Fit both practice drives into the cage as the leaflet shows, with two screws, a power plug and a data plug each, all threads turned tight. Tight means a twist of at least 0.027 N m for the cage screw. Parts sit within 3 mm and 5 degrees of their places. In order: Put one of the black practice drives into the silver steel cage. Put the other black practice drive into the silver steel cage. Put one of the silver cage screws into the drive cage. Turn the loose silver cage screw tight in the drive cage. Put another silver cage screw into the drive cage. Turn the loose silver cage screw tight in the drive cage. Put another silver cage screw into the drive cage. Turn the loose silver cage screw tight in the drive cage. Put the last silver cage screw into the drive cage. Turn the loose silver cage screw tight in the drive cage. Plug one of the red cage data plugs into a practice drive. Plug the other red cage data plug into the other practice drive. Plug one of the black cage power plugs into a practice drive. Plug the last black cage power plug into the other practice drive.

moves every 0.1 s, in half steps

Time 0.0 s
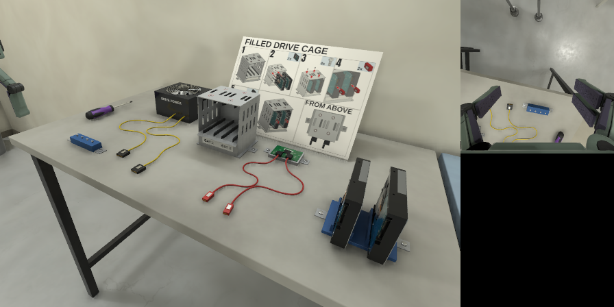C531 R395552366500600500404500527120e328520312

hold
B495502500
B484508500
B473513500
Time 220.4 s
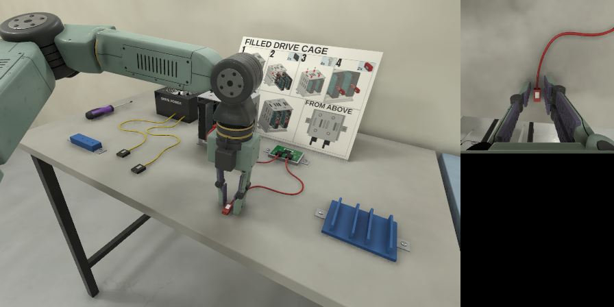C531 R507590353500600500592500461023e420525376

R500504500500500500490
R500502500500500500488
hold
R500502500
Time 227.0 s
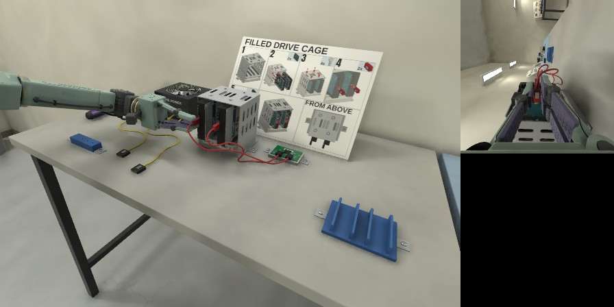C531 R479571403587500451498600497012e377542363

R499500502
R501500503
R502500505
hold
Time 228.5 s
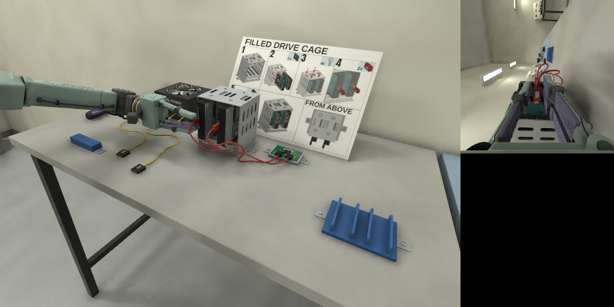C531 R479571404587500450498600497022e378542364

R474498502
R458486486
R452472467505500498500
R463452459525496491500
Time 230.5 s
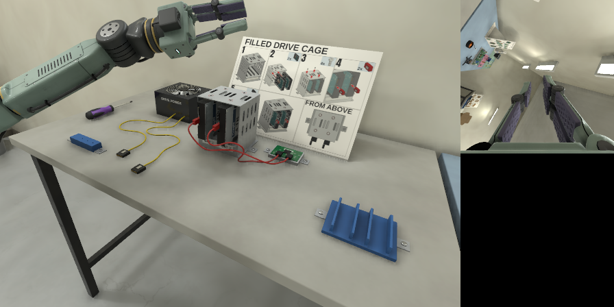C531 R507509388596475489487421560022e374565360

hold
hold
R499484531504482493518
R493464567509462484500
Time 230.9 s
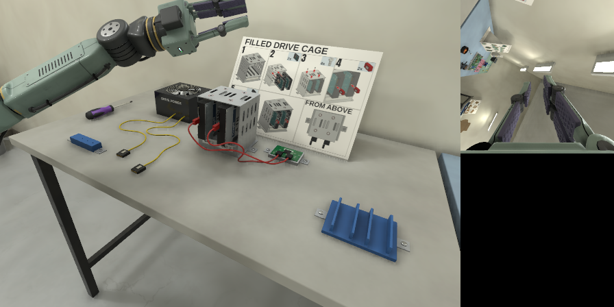C531 R507507392596472496479420556026e374565360

R477444604514438478500
R460432631521418475500
R435436640526404482500
R412448634529396493500
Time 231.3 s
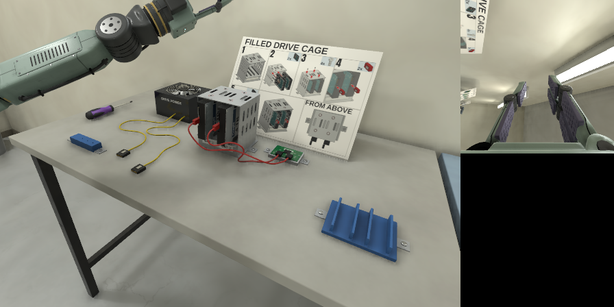C531 R497495418579457543445419520040e371555359

R397472621528392511500e470334454
R391498607522392530500e489330449
R388534596507396550500e503352449
R391564582491404561500e510398465
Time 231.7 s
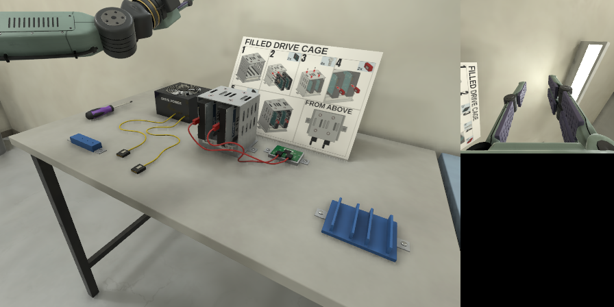C531 R475496439543463583470408475040e368525349

R396598564474416572500e512430474
R408620543460432581500e511454483
R419640519448448590500e507470488
R431648496440466593500e504490497
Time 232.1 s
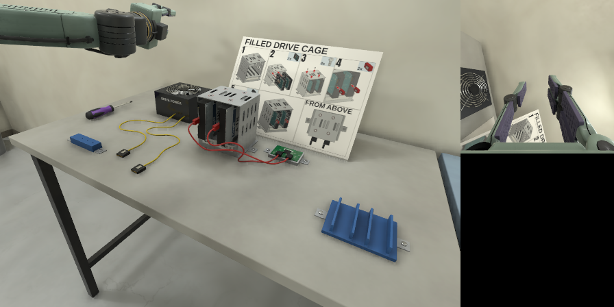C531 R457521446512505599534406501040e369515345

R445650472433486593500e497512505
R457648449428502590500e495536518
R467646427423518586500e497540519
R478634411421532577500e499536518
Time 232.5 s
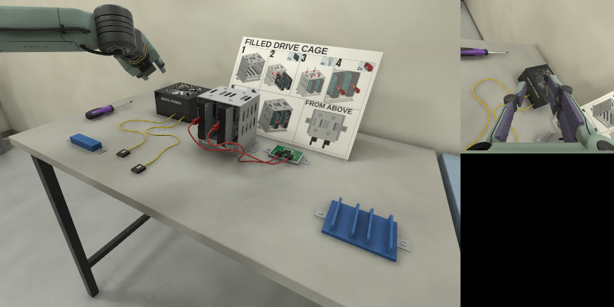C531 R448551435497554584581452533040e368521347

R488620393420546570500e501518510
R498608380419556560500
R505588370421566548500
R510574362422574539500
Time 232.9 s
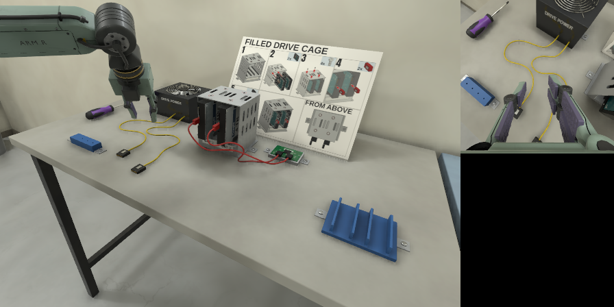C531 R448571410495589546600503505040e367523348

R515554360425576525500
R520536367431574513500e503516511
R519520392445560504500e503506506
R514508421460544498500e504514509
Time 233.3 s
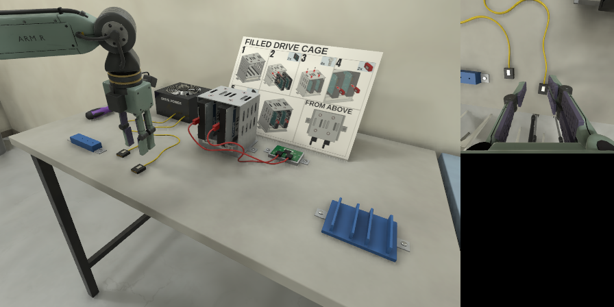C531 R451578386498600507590504457040e368526350

R509504455476524498500e502514508
R504500484489508499500
hold
hold
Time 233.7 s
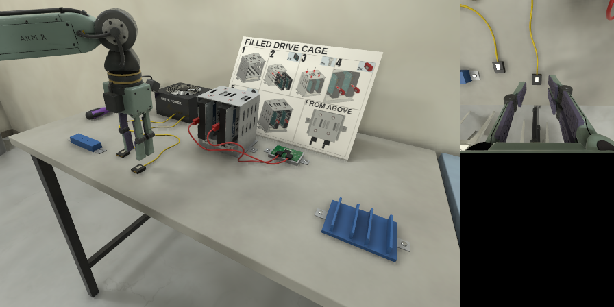C531 R452578382500600500587500450040e368528351

hold
R502508501500500500494
R500516500500502500500
R500530500500504500500
R499540502500504500500
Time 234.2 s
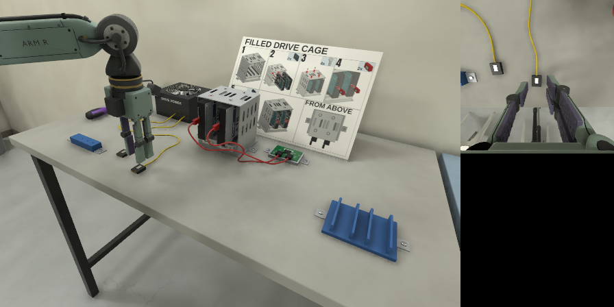C531 R452581382500600500586500449034e368530351

R499544502e496518503
R499542502500502500500e495518502
R500530500e496510500
R500520500
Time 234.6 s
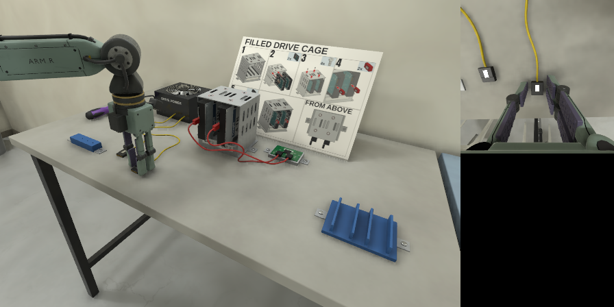C531 R452590383500600500585500448034e367534352

R500510500
hold
hold
R500506500500500500490
R500506500500500500490
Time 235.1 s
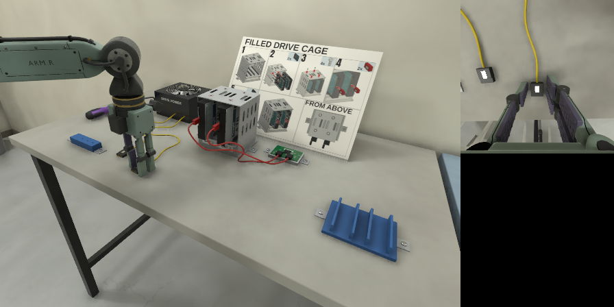C531 R452590383500600500585500448034e367534352

R500506500500500500490
R500506500500500500490
R500506500500500500492
hold
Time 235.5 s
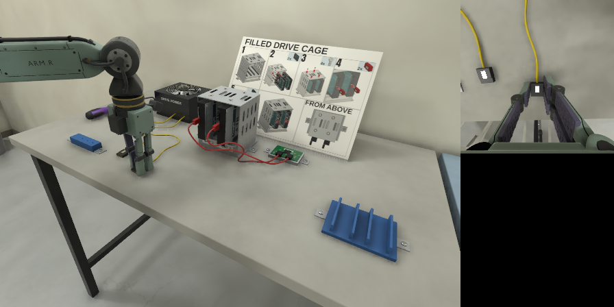C531 R452590383500600500585500448023e367534352

hold
hold
R499504497
R495500493500498500500
R488496480499494502500
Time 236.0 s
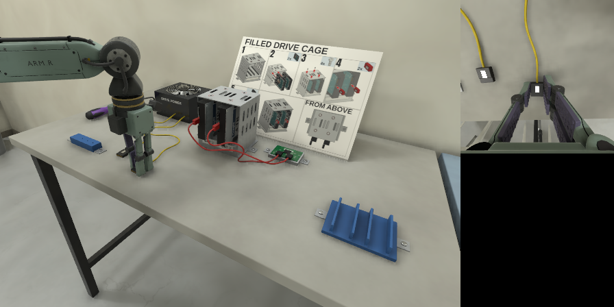C531 R451590382500600500586500448022e366534351

R480496466500492500500
R477496460500490500500
R476500457498488499500e473498467
R474500456497488501500e474492465
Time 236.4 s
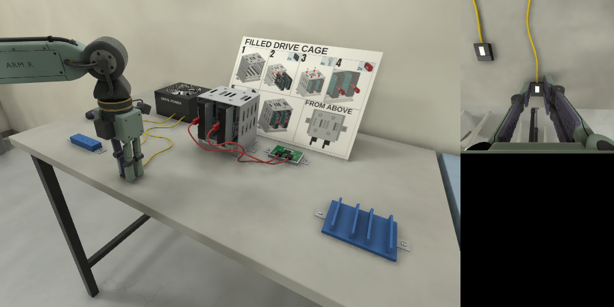C531 R447590374500600500589500454022e361534346

R474500456500488500500e473496462
R474498456500488500500e474496460
R474500456499488502500
R477500460497490501500
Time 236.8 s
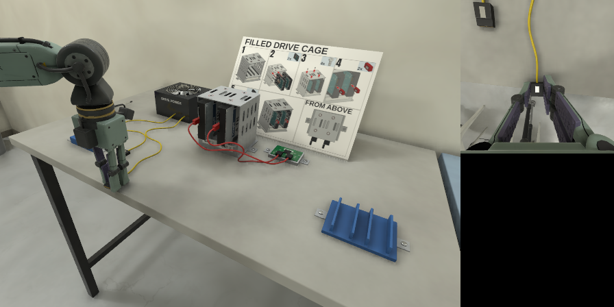C531 R442589365500600500593500462022e356533337

R482500470498492499500
R488500480498494499500
hold
hold
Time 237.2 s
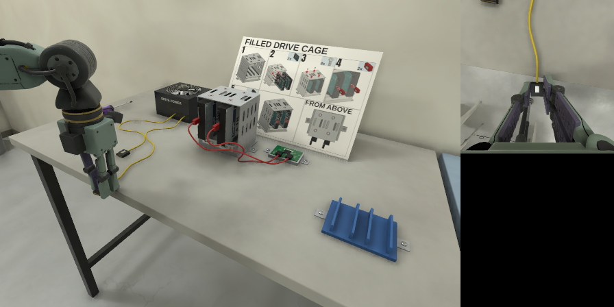C531 R439589361500600500594500466022e353534333

hold
R500500500502500501510
hold
R500500500500500500500
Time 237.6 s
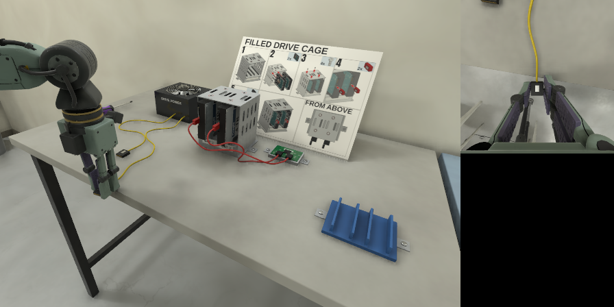C531 R439589361500600500594500466026e353533333

hold
hold
hold
R500494500
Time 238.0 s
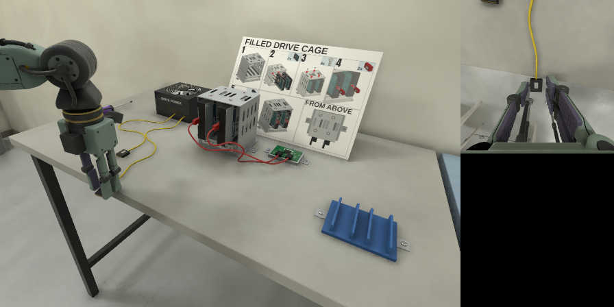C531 R439589361500600500594500466033e353533333

R500484500
R496476503498500492500e488500480
R491474504495498477500
R484482505489498458500
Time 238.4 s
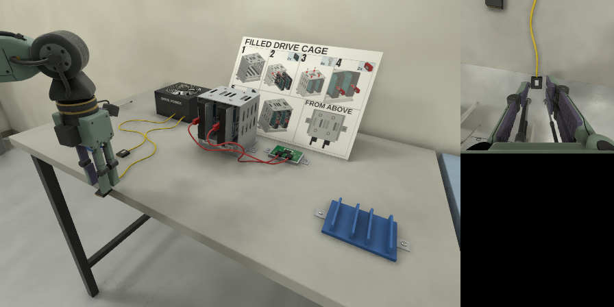C531 R438585361507600498594493467033e350535329

R477494505484498441500
R471502507481496430500e461656396
R468502508480496428500e483650402
R470502509481496430500e504642418
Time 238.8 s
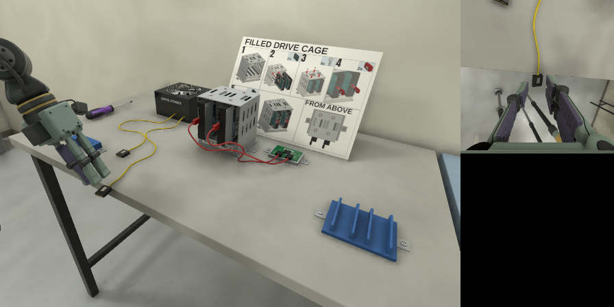C531 R433584362551585487581448473033e343564309

R470502509482496429500e521636429
R478506506484496438500e529614447
R486510504487496454500e529586464
R500516500491498475500e521552482
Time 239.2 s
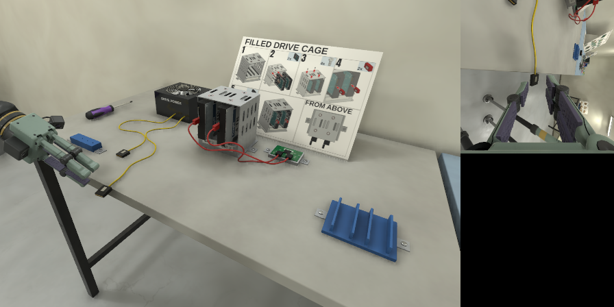C531 R428585364583553481551416483033e348589298

R508518498497500489500e512528491
R510516499
hold
hold
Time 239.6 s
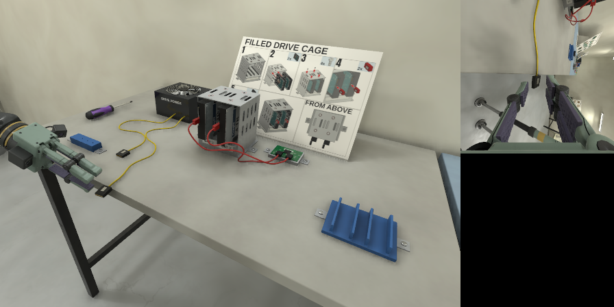C531 R429588363585549481546413484033e350593296

hold
hold
hold
R509506500499504502493
R515510501497506501500
